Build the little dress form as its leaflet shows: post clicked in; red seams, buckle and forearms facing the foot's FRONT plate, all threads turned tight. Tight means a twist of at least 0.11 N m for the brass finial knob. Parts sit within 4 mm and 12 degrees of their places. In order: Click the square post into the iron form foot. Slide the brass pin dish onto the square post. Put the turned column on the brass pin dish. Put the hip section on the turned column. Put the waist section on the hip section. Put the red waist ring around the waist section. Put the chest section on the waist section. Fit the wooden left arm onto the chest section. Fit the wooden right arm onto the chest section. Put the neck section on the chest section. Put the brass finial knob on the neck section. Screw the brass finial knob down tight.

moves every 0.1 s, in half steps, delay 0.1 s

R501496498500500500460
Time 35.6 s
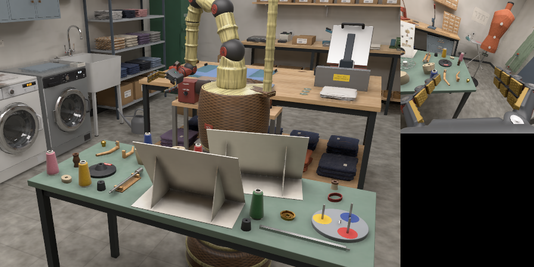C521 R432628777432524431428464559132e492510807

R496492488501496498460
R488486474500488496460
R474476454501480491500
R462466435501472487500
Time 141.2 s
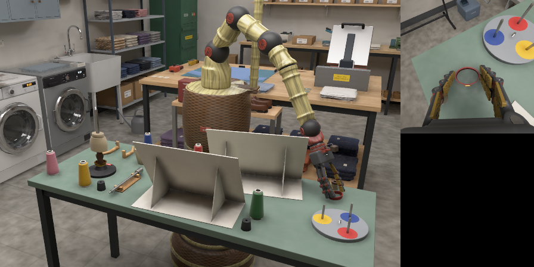C521 R639692598535582454420501440068e572553681

R497400501
R497390501500500500500
R497386501
R494386499
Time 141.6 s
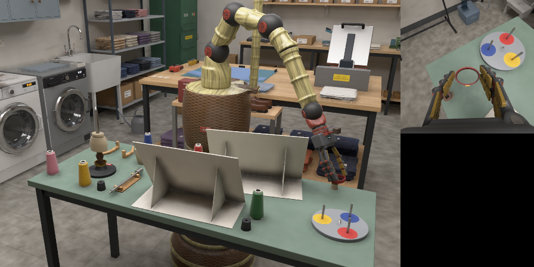C521 R639672598535581454420501440068e571533682

R477390491
R458398484502502501500
R437414473502506501500
R419434464502510501500
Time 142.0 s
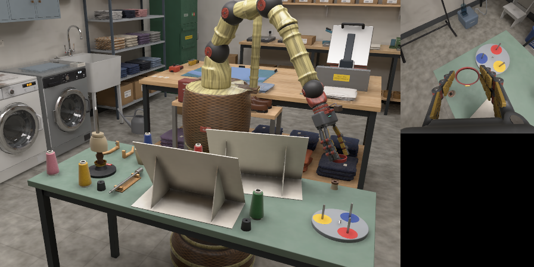C521 R635649596535582454419501441068e567511682

R405454460502512501500
R400462457501512503500
R397468458501512503500
R396472460501512503500
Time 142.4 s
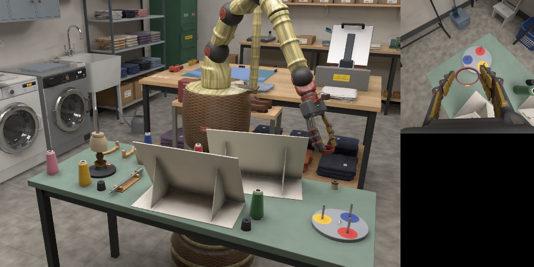C521 R617637587530582452415501447068e558500679

R395472461501512503500
R393470465502510504500
R390472468502512504500
R388474472501512503500
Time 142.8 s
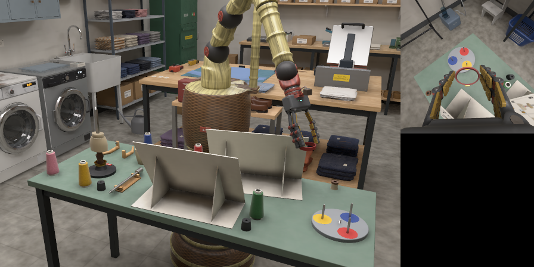C521 R595630578525583451411500454068e548493676

R389476474501512503500
R389474479502512501500
R387474482502510501500
R388474483500510500500
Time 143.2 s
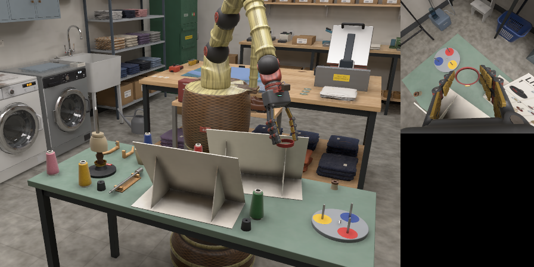C521 R572625571520584450408500462068e537489675

R388476488500510500500
R389476491502512501500
R390478496502512501500
R391478499501512503500
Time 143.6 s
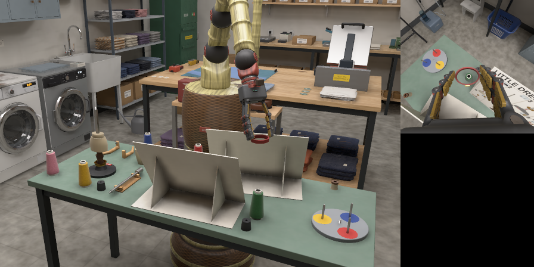C521 R548619567516585450405500469068e526486677

R389478502501510503500
R388478507502510501500
R389480509500512500500
R389482512500512500500
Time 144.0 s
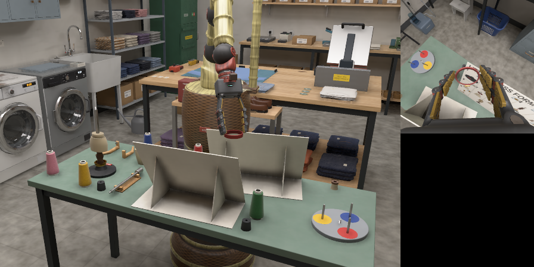C521 R524615567512585449403500477068e515483679

R391482518500512500500
R391480520500510500500
R393484526500510500500
R392486528502512501500
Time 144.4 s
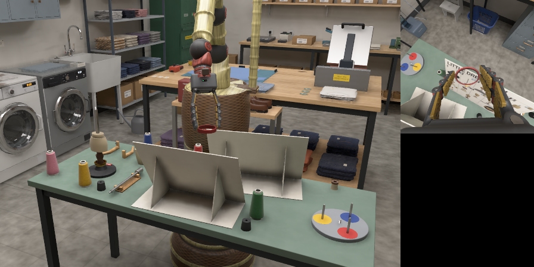C521 R500611569508585448401501485068e506481683

R392486530501512503500
R395486534499510502500
R396488540500510500500
R395486541500512500500
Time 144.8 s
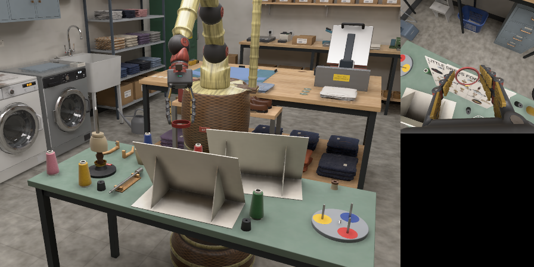C521 R476609576504585448400500493068e497480688

R397488545500512500500
R400490549500512500500
R401492554499510502500
R403492555499510502500
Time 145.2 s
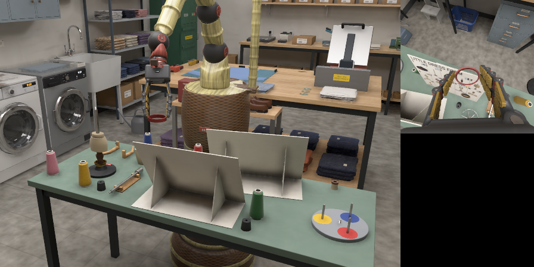C521 R454607585500585448400501501068e489478693

R405494559499512502500
R408494563500512500500
R413496566500512500500
R413496569499512502500
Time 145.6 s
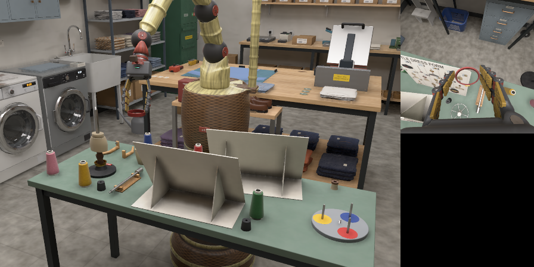C521 R433606598496585447400501509068e482478699

R417498571499510502500
R420500573499510502500
R423502577499512502500
R425502581499512502500
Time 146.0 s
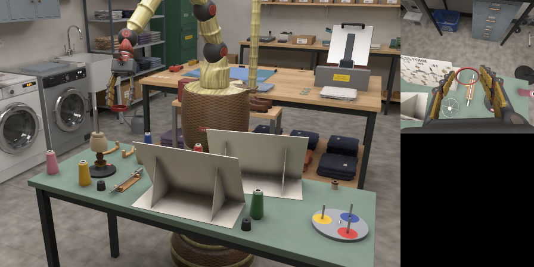C521 R414606613492584446401501517068e475477706

R428500583499512502500
R432502585499512502500
R435504587499510502500
R437506588499510502500
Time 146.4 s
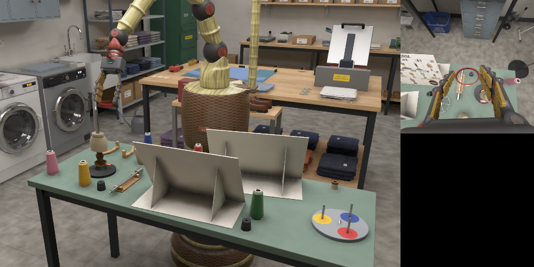C521 R397607631486583446403501526068e469478714

R438506586499512502500
R440508583499512502500
R453522565501508503500
R472540542501506503500
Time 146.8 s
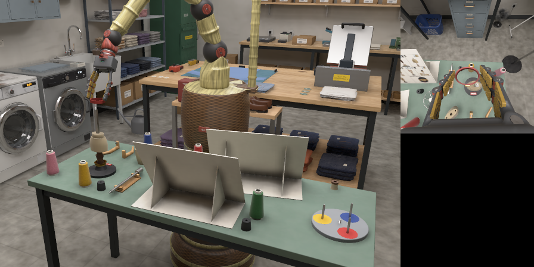C521 R382609650482582446406501533068e463479721

R490558520
R499566506
R504572500
R504572500
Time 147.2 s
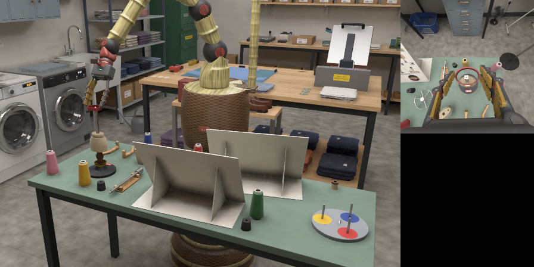C521 R378621656480582447406500535068e456485720

R502566504
R502560504
R503544502
R504530500
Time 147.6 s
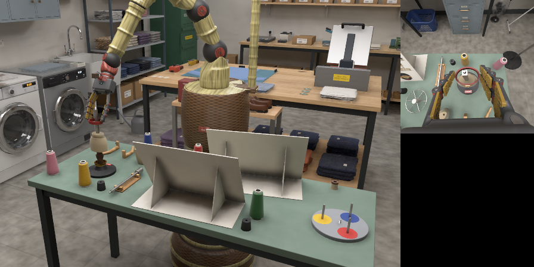C521 R378637656480582447406500535068e448494717

R504520500499500502500
R503516502
hold
hold
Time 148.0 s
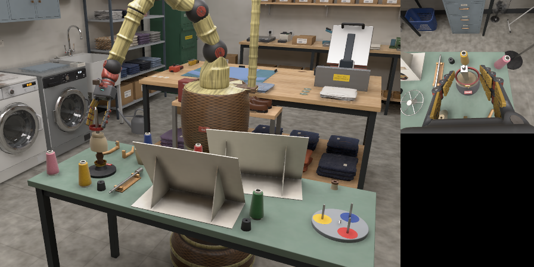C521 R378643656479582446406500535068e445498716

R503496502
hold
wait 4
R504496500
hold
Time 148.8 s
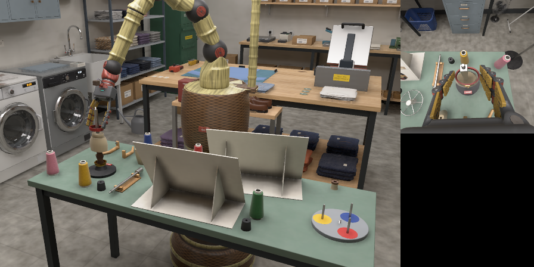C521 R378643656479582446406500535068e445499716

hold
hold
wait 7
R505502503
R508506502501500498500
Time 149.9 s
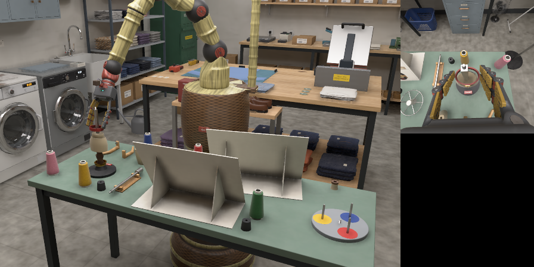C521 R378643656479582446406500535068e445499716

R508508502
R505508503
R503508502
R503508502
